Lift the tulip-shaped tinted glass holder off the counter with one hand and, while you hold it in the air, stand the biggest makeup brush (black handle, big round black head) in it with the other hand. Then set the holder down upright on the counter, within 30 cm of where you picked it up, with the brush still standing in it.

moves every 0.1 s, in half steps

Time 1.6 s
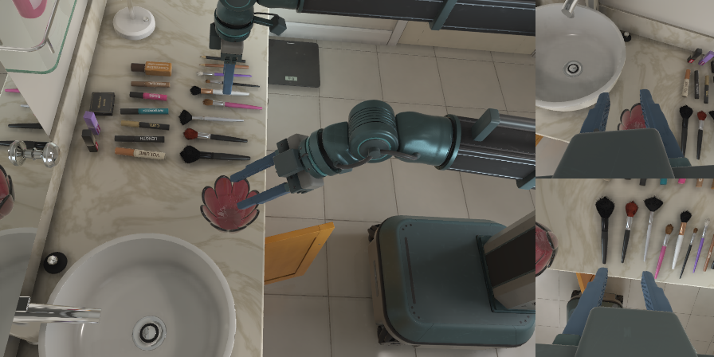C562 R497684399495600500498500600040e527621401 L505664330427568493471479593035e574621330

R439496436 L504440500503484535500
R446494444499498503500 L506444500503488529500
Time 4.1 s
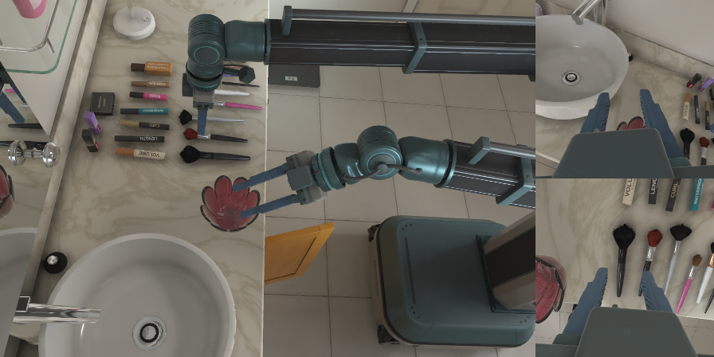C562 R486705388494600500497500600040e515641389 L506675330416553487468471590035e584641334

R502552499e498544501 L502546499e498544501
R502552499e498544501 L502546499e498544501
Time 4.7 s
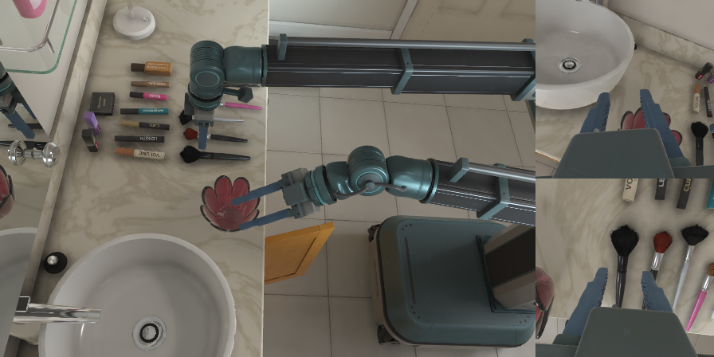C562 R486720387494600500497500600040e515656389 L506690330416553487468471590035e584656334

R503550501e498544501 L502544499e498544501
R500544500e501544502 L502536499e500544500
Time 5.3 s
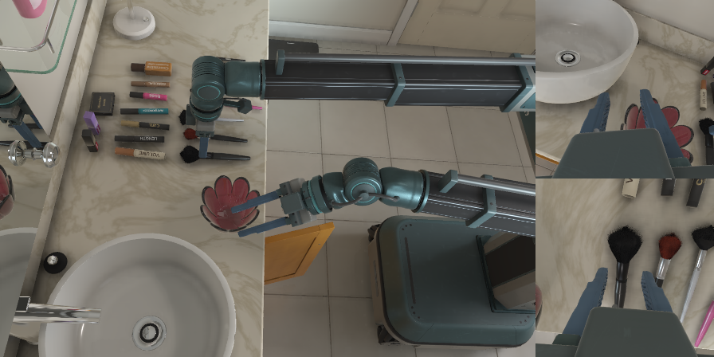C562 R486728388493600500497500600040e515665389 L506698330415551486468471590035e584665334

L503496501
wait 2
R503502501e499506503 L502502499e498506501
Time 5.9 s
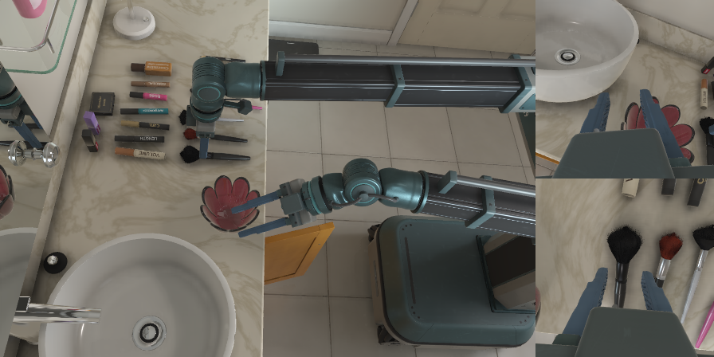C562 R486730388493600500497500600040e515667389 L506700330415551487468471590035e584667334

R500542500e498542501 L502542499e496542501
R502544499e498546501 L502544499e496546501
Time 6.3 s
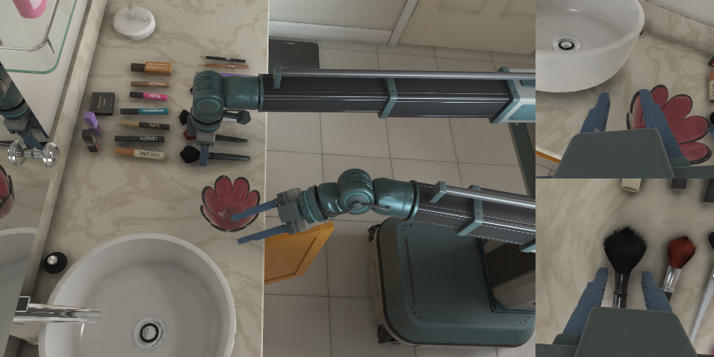C562 R486740388493600500497500600040e515677389 L506709330415551487468471590035e584677334

hold
L503496501
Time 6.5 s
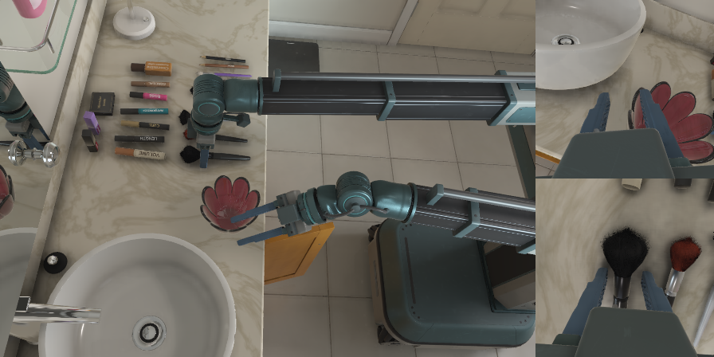C562 R486741388493600500497500600040e515678389 L506711330415551486468471590035e584678333

hold
hold
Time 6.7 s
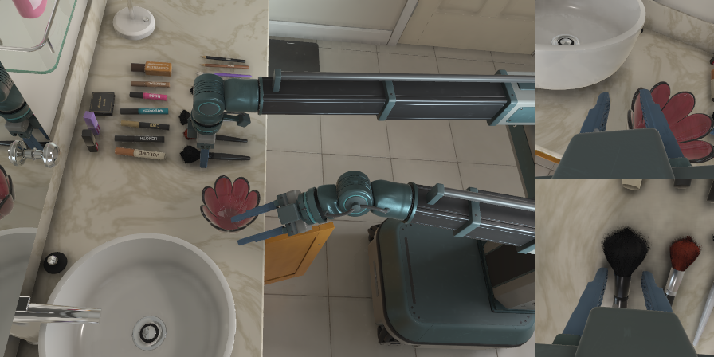C562 R486741387493600500497500600040e515678389 L506710330415551487468471590035e584678334

hold
R503494501500500500460
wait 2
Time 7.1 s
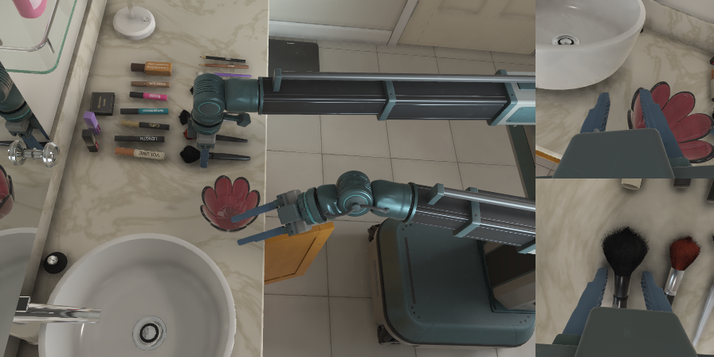C562 R486741388493600500497500600038e515678389 L506711330415551487468471590035e584678334

hold
hold
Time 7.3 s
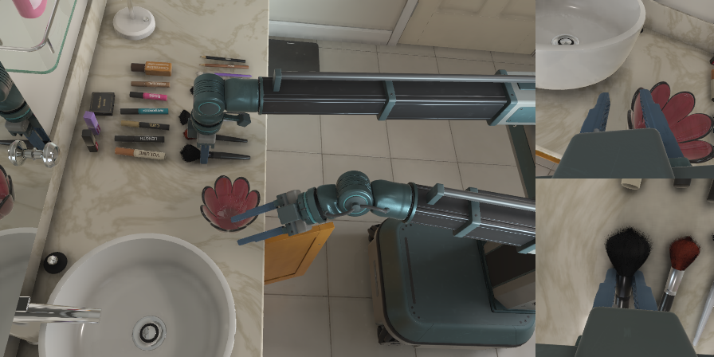C562 R486741388493600500497500600018e515678389 L506711330415551487468471590035e584678334

hold
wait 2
R500492500 L502494499
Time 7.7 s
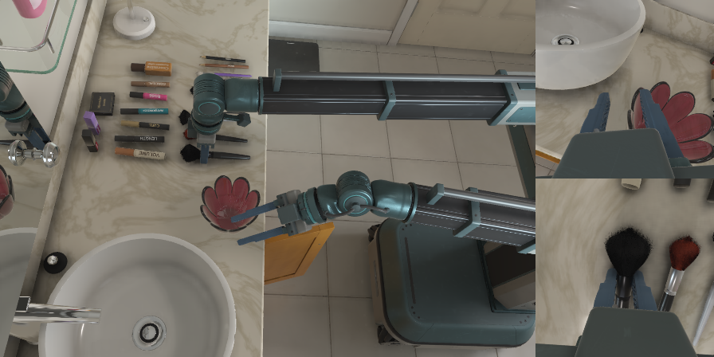C562 R486741388493600500497500600018e515678389 L506710330415551487468471590035e584678334

R500488500 L502488499
R502484499 L502484499
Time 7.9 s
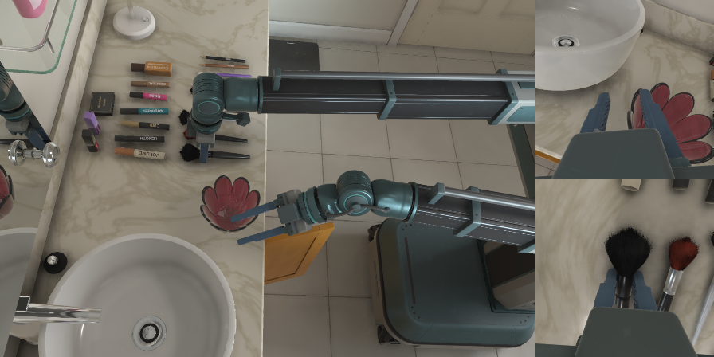C562 R486740388493600500497500600018e515677389 L506709330415551487468471590035e584677334

R502486499 L502486499
hold
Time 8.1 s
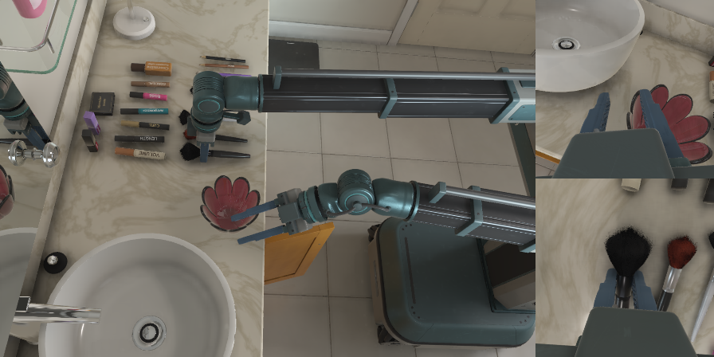C562 R486739388493600500497500600018e515676389 L506709330415551487468471590035e584676333

hold
L499512509503502492500
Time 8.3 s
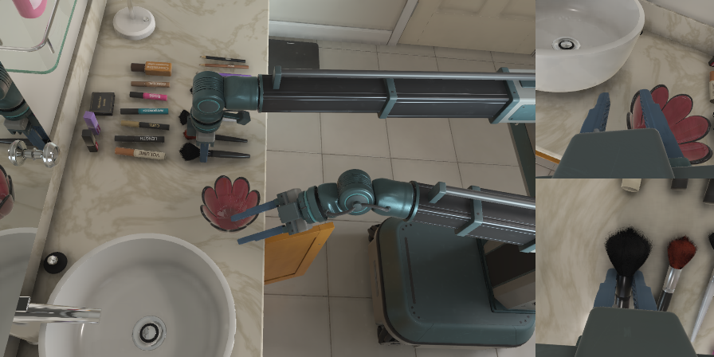C562 R486739388493600500497500600018e515676389 L506709330416552487468471590035e584676333

L499528513506504483500
L498540516510506477500
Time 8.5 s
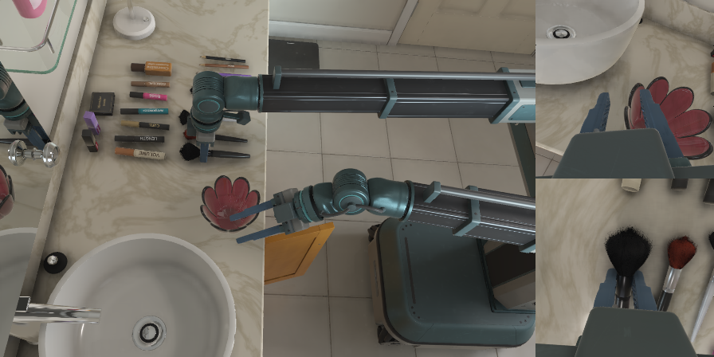C562 R486739388493600500497500600018e515676389 L505713332420559490467471590035e582676334

L498544516511508472500
L498544516511510472500
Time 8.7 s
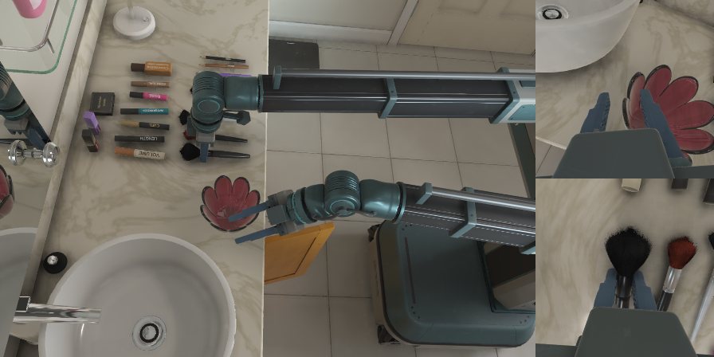C562 R486739388493600500497500600018e515676389 L505718333426567495467471590035e578676333

L497540514511510472500
L498536511510510475500
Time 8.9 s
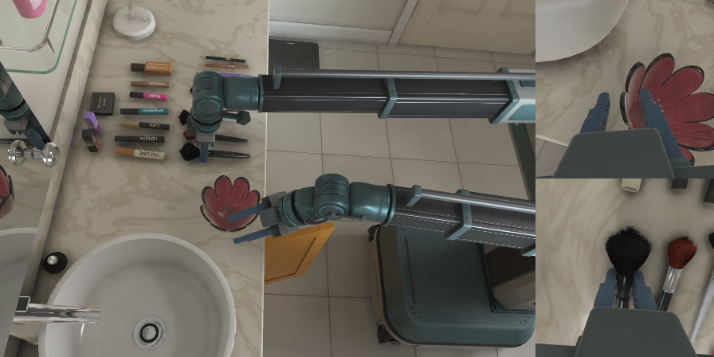C562 R486739388493600500497500600018e515676389 L504723335433574500467470590035e573676331

L499530509508508476500
L499528509508508476500
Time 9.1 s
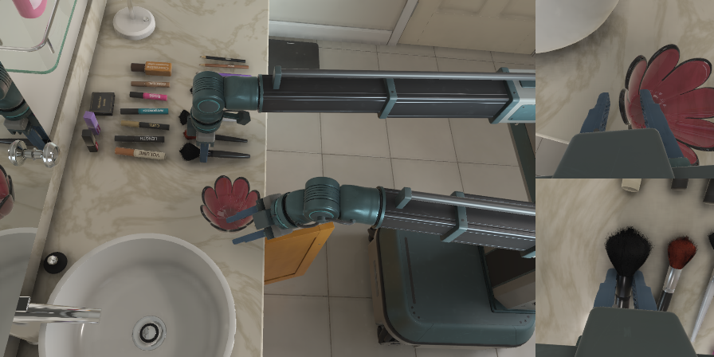C562 R486739388493600500497500600018e515676389 L504726336440580504467471590035e569676330

L499524509508508477500
L498520507509506479500
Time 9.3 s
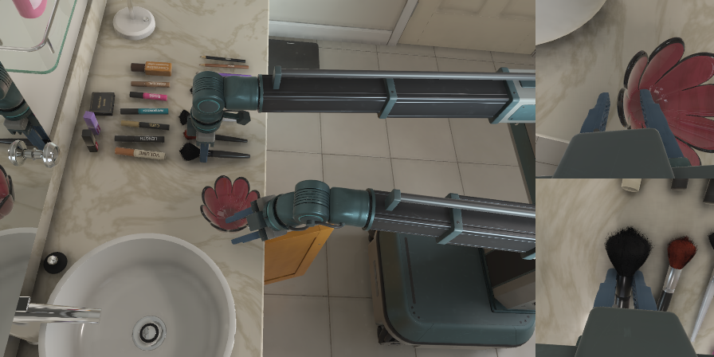C562 R486739388493600500497500600018e515676389 L504729337447584508468471590035e564676329

L500514504508506482500
L501506502
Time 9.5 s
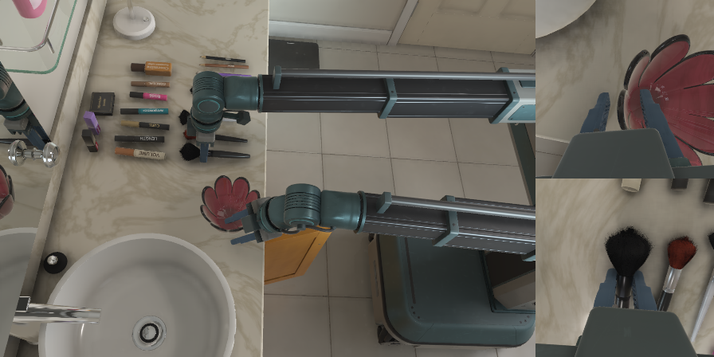C562 R486739388493600500497500600018e515676389 L503731337452587511468470590035e560676327

hold
hold
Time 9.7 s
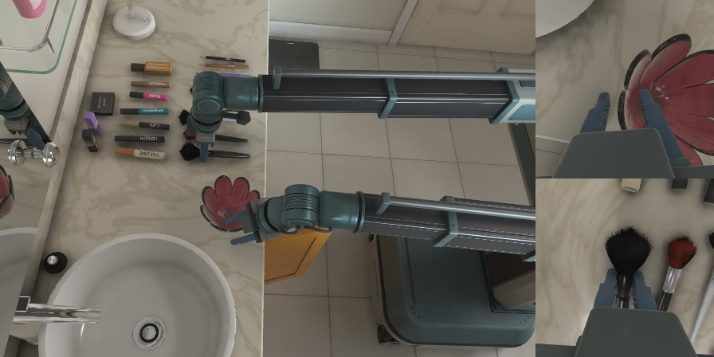C562 R486739388493600500497500600018e515676389 L504731337452587512468470590035e559676327

L502496499500500500464
hold
hold
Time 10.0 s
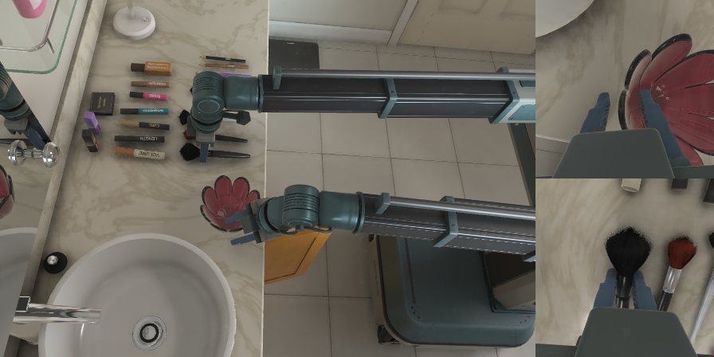C562 R486739388493600500497500600018e515676389 L504731337453587512468470590031e559676327

hold
hold
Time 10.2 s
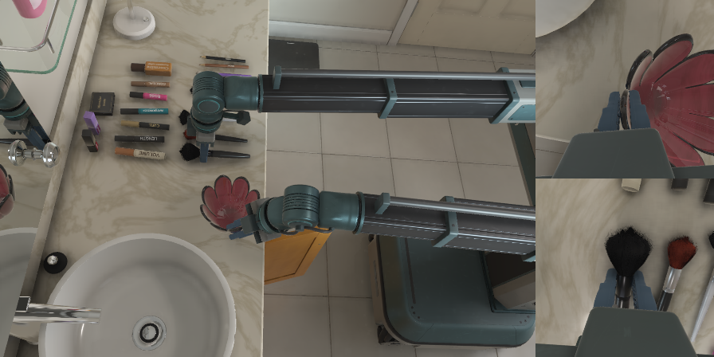C562 R486739388493600500497500600018e515676389 L504731337453587512468470590010e559676327

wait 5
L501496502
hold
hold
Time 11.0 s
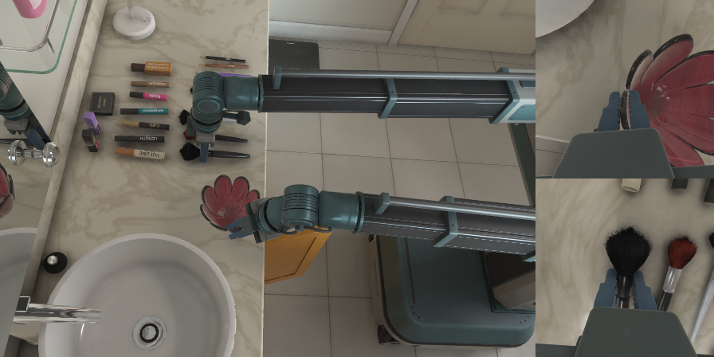C562 R486739388493600500497500600018e515676389 L504731337453587512468471590010e559676327

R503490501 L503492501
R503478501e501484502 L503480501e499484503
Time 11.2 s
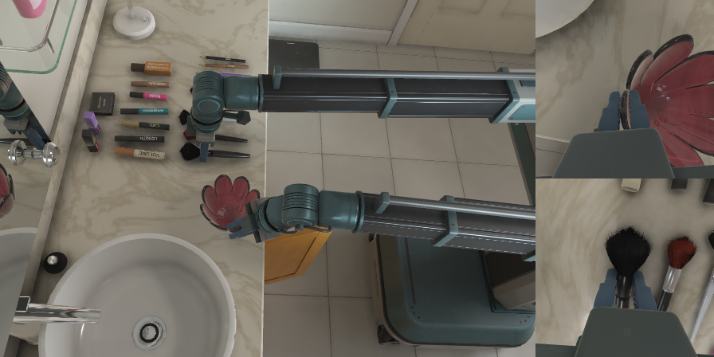C562 R486739388493600500497500600018e515676389 L504731337453587511468471590010e559676327

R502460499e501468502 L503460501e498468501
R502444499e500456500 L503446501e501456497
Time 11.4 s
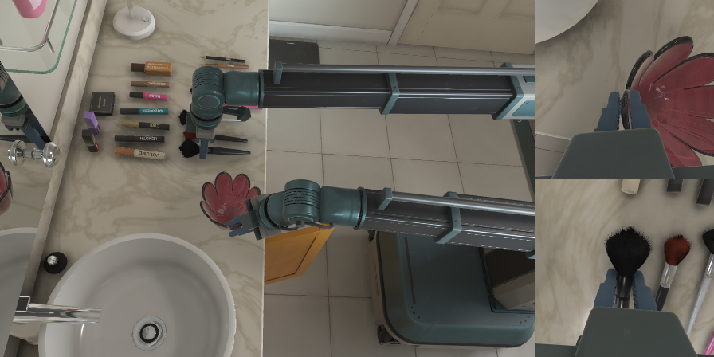C562 R486734388493600500497500600017e515672389 L503726337453587511468471590014e559672327

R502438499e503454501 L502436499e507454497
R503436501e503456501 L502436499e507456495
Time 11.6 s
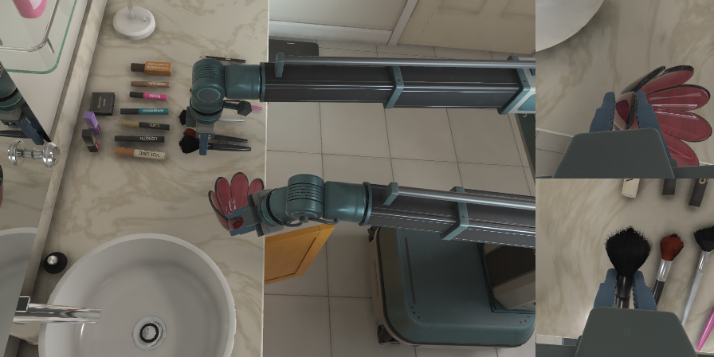C562 R486729388493600500497500600017e515667389 L503721337451586511468470590024e560667327

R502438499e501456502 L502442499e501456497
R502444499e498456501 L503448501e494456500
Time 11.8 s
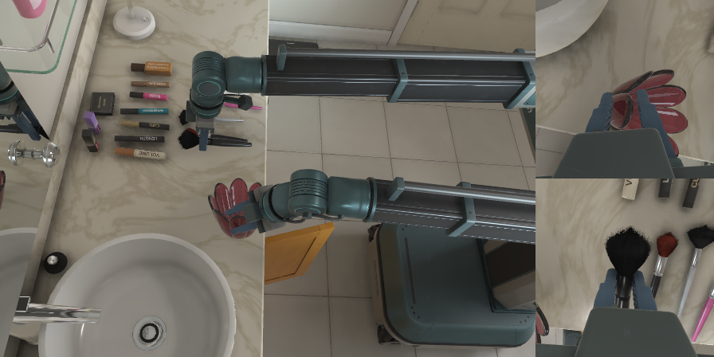C562 R486724388493600500497500600017e515662389 L503716337451586512468470590028e560662327

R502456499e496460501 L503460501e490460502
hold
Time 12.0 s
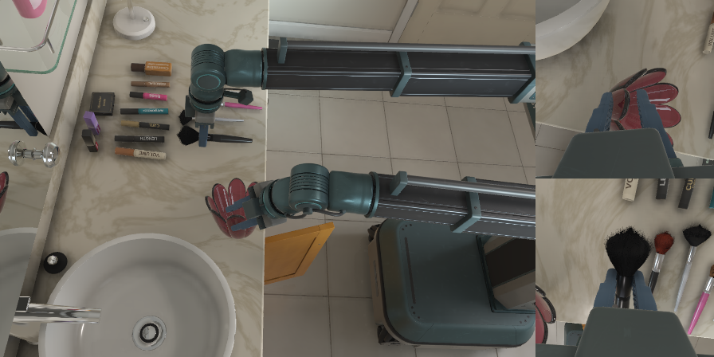C562 R486720388493600500497500600017e515658389 L504712337452587511468470590028e559658327

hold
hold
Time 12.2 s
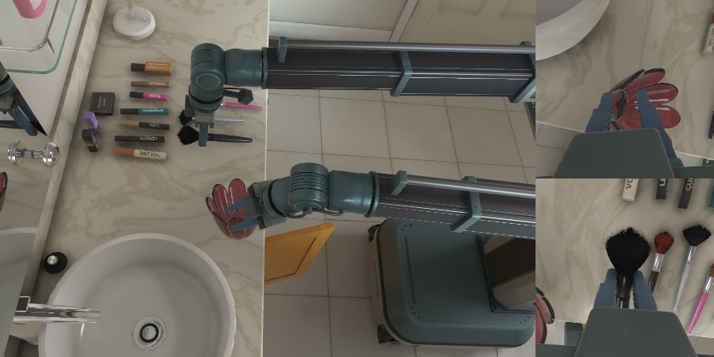C562 R486720387493600500497500600017e515657389 L504712337452587511468471590022e559657327

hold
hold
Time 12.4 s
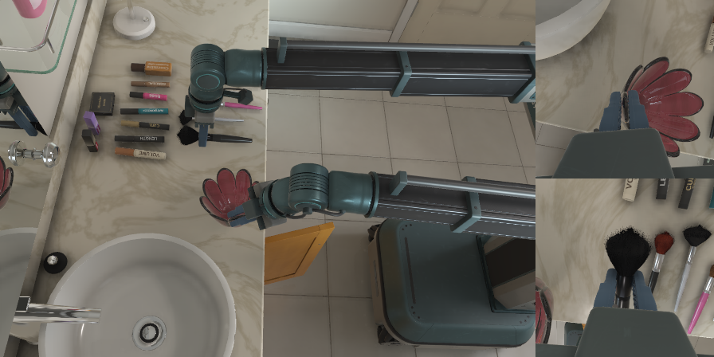C562 R486720387493600500497500600017e515657389 L504713337453587511468471590006e559657327

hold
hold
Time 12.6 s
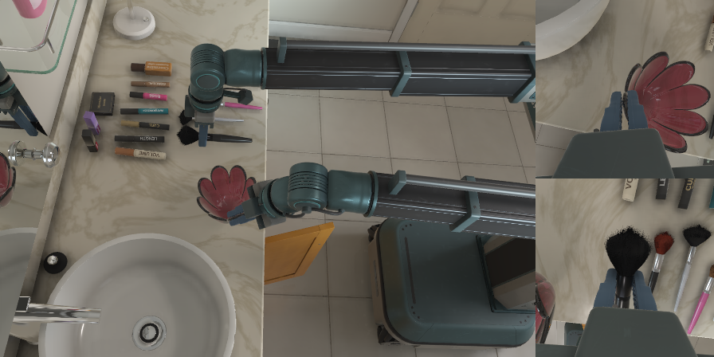C562 R486720388493600500497500600017e515657389 L504713337453587511468471590006e559657327

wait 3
L502496499
R503502501e498508501 L502504499e497508497
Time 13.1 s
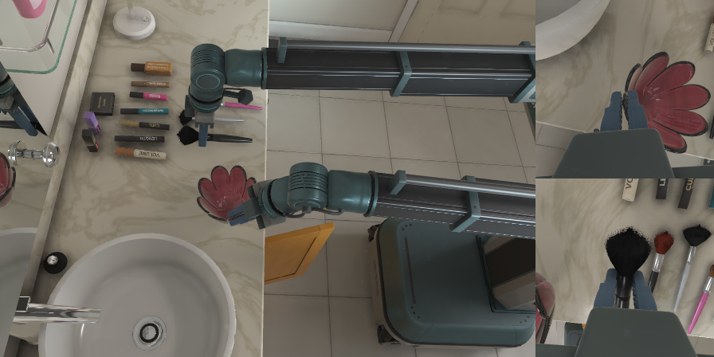C562 R486720388493600500497500600017e515657389 L504713337453587511468471590006e559657327

R502514499e498520501 L502514499e499520498
R500522500e498528501 L503522501e499528498
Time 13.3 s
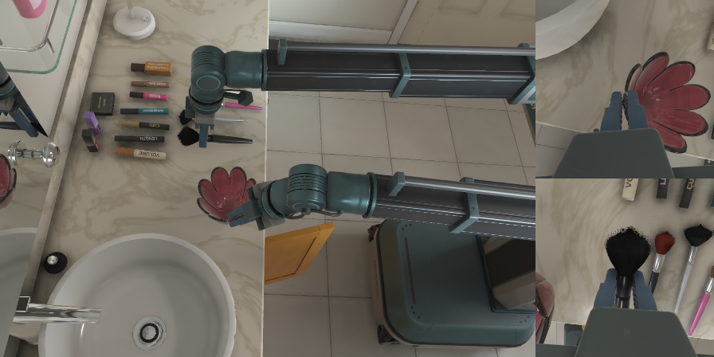C562 R486722388493600500497500600017e515659389 L503715337453587511468471590006e559659327

R500516500e498520501 L503516501e499520498
hold
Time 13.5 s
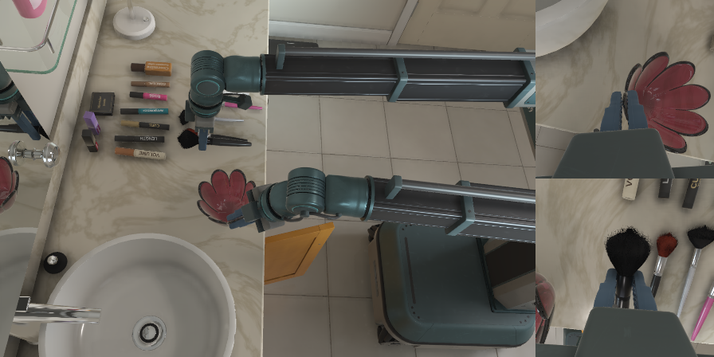C562 R486725387493600500497500600017e515662389 L503717337453587511468471590006e559662327

hold
hold
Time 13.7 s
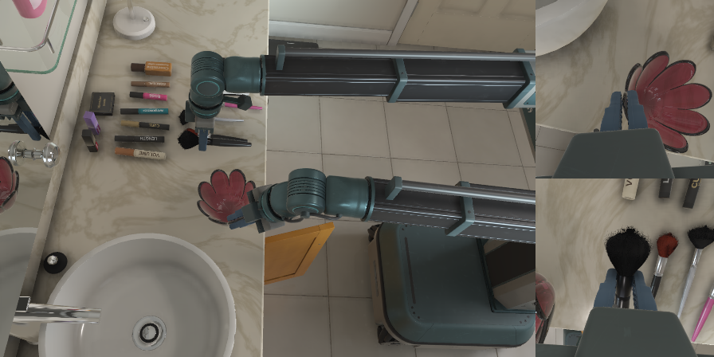C562 R486725388493600500497500600017e515662389 L504717337453587511468471590006e559662327

hold
L502494499502500499540
